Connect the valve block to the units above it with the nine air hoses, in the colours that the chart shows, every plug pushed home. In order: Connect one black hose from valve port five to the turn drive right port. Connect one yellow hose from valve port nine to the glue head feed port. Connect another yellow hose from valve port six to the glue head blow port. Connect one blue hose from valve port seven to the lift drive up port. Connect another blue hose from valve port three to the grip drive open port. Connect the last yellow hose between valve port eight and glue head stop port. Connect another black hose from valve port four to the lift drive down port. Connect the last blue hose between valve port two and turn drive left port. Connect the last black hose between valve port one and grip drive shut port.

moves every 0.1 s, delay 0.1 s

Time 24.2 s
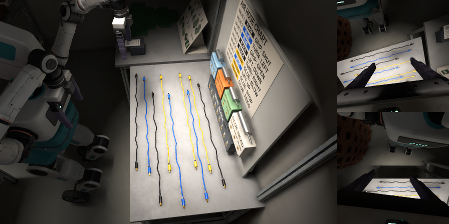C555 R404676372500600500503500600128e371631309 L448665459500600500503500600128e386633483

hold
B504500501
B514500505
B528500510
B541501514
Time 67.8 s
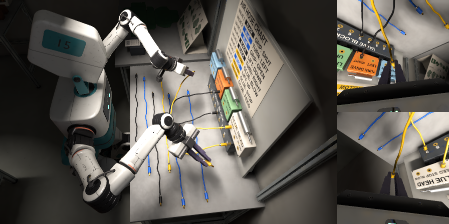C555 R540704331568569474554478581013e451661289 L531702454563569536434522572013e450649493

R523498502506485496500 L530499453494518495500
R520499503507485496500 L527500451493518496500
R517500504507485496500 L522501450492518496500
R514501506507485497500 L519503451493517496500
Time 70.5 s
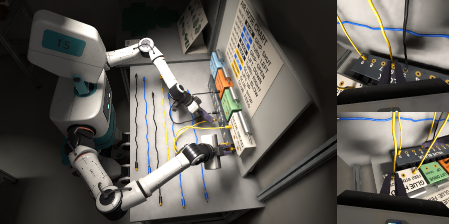C555 R565712350567564538489458590013e456676286 L559744408574564478490542590013e470683484

R509499501 L509500500
R509499501 L509500500
R509500500 L510499501
R512499501 L512498502
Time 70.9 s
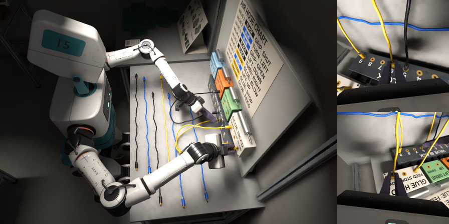C555 R569712350566565538490458590013e459676289 L563744408573565478489542590013e470683482

R515498501 L514498502
R516497500 L515497503
R519497500 L518496503
R518497500 L520496504
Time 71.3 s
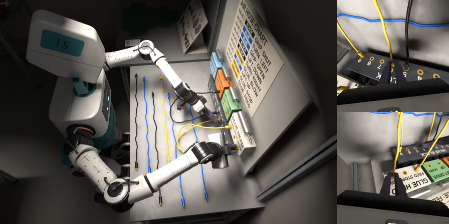C555 R572712350564566538490458590013e462676292 L565744409571566478489542590013e471684481

hold
R517497500501502495500 L517496503
R511498500 L511497502e500495498
R506499500 L506499501e499495501
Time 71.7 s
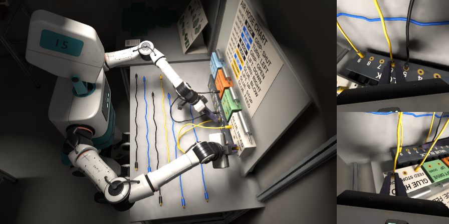C555 R572712350564567538490458590013e463676292 L565744409570567478489541590013e471684480

R502500500 L502499500e499499503
R500500500 L500500500
R500500500 L499500500
R500500500
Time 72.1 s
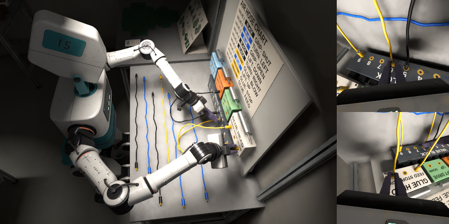C555 R572712350566565538490458590013e461676290 L565744409573565478490542590013e471683481

hold
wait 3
R498500499
hold
hold
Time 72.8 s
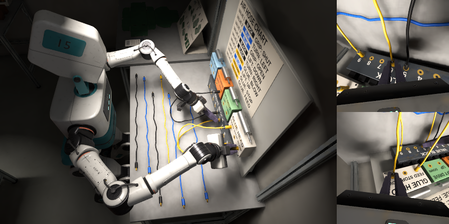C555 R572712350567564538489458590013e460676290 L565744409573564478490542590013e471683481

R500499499500500501512 L501500500500500500512
R502499500 L503500500
R502500500500500500500
hold
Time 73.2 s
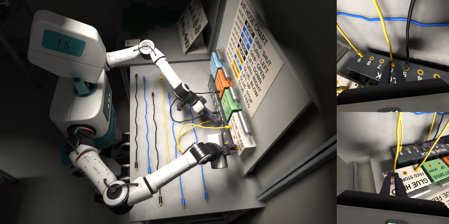C555 R572712350567564538490458590013e461676290 L565744409573564478490542590013e471683481

L503500500
hold
hold
hold
hold
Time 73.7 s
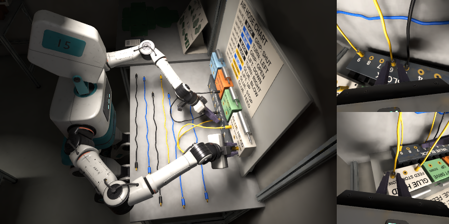C555 R572712350567564538490458590025e461676290 L566744409573564478490542590025e471683480

hold
hold
R501500500
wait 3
R496497499e496495498 L496497501
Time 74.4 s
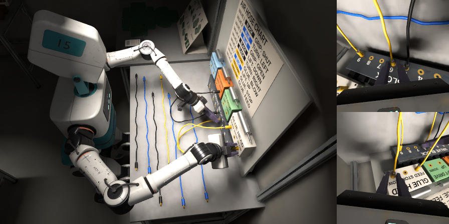C555 R572712350567564538490458590025e461676290 L566744409573564478490542590025e471683480

R491494497 L491493502
R486489493500501500500 L485484504
R481488489500502500500 L481476505
R478487487500504500500 L479467506500499500500
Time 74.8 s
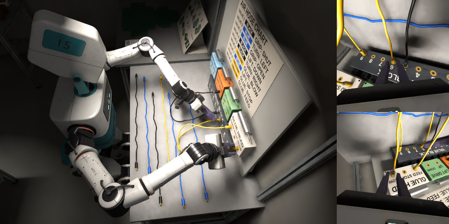C555 R569709349567564537490458590025e458675288 L562741410573564478490542590025e469681483

R478488486500506500500 L480459506
R482492485500509500500 L483453505500498501500
R485495483500511500500 L488450505500495501500
R488497481500512501500 L491451506501492500500
